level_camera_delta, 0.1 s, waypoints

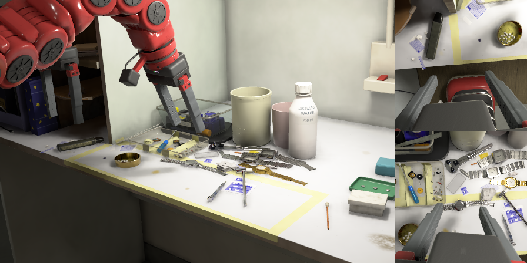R -36 297 921, 26 94 23, 68 -1 -73, 60. L -289 287 983, 0 100 0, 76 0 -65, 80. Camera 391, -2 33 95, 100 5 0

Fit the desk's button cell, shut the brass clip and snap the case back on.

done
